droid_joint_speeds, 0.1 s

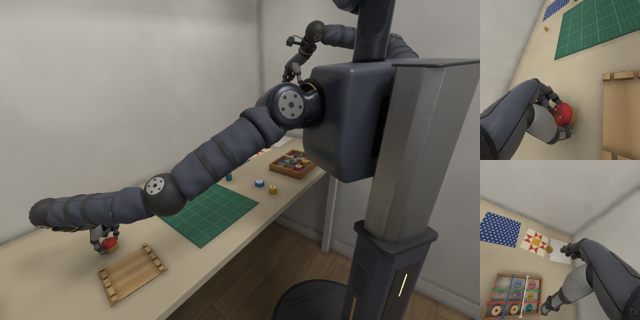R joints 113 33 -83 110 -100 89 -111, 501 -59 402, 0 0 -100, 99 15 0, 96, tips 15 -12 123, 21 106 124, 4 106 125, -13 107 122, -28 104 102. L joints 159 118 -136 41 95 -86 -98, 236 736 26, 0 0 -100, -86 51 0, 27, tips 15 -17 125, 15 -73 125, 6 -43 74, -10 -40 66, -21 -39 60. Torso joints 714. Base. Camera -426 489 542, 87 -27 -42, -32 -95 -6

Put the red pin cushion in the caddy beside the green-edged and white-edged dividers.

[0.00, 0.00, 0.00, 0.00, 0.00, 0.00, 0.00, 0.00, 0.000, 0.000, 0.000, 0.000, 0.000, 0.000, 0.000, 0.000, 0.000, 0.000, 0.000, 0.000, 0.000, 0.000, 0.000, 0.00, 0.00, 0.00, 0.00, 0.00, 0.00, 0.00, 0.89, 0.001, -0.013, -0.003, 0.001, 0.012, -0.003, 0.000, 0.000, 0.000, 0.000, 0.000, 0.000, 0.010, 0.000, -0.001, 0.000, 0.000, 0.000, 0.00]
